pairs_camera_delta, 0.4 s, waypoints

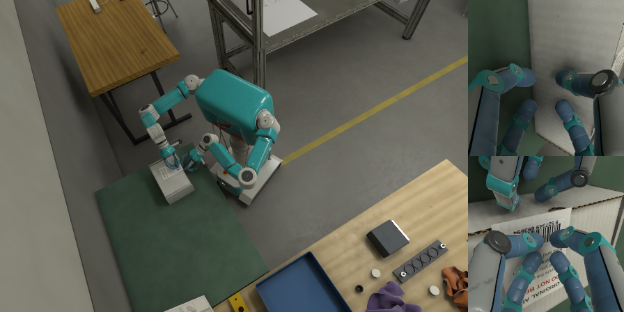R -316 52 1529, 35 81 47, -33 58 -75, 14, tips 0 -12 122, 14 0 123, 0 15 123, -14 0 123. L -265 62 1584, -65 69 32, -2 40 -91, 29, tips 0 21 123, 22 0 123, 0 -22 123, -22 0 123. Base. Camera 1396, -9 -51 -86

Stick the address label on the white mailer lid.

R: position x=-13 y=+15 z=-20 rotation rx=+0.3 ry=+0.6 rz=+0.0 grip=+11 thumb thumb_x=+0 thumb_y=-10 thumb_z=+5 index index_x=+0 index_y=+0 index_z=-1 middle middle_x=+0 middle_y=+0 middle_z=+0 ring ring_x=-3 ring_y=+0 ring_z=+1 | L: position x=-1 y=+1 z=+0 rotation rx=+0.1 ry=+0.1 rz=+0.0 grip=+2 thumb thumb_x=+0 thumb_y=+2 thumb_z=+1 index index_x=+0 index_y=+0 index_z=+0 middle middle_x=+0 middle_y=+0 middle_z=+0 ring ring_x=+0 ring_y=+0 ring_z=+0 | base forward=-1 left=+0 turn_left=+0.0
